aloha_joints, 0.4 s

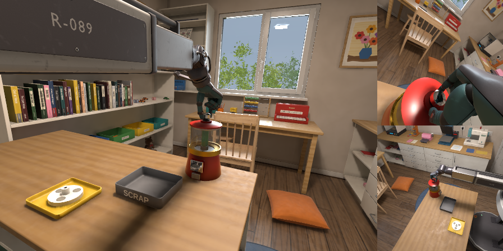R joints 5 92 175 -14 -58 25, 809 -84 243, 0 2 -100, 90 -44 0, 15, tips 15 23 121, 15 74 122, 7 33 72, -8 29 65, -17 31 57. Torso joints 701. Base. Camera 82 -236 380, 93 28 -24, 30 -95 4
[0.080, 1.606, 0.175, -0.246, -1.009, 0.445, 0.16, 0.015, 0.023, 0.121, 0.015, 0.074, 0.122, 0.007, 0.033, 0.072, -0.008, 0.029, 0.065, -0.017, 0.031, 0.057, 0.701, 0.000, 0.000, 0.000]

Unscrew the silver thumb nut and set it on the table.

[-0.030, 1.603, 0.240, -0.634, -1.466, 1.391, 0.19, 0.015, 0.021, 0.122, 0.015, 0.074, 0.123, 0.007, 0.034, 0.083, -0.008, 0.031, 0.073, -0.018, 0.032, 0.067, 0.701, 0.000, 0.000, 0.000]
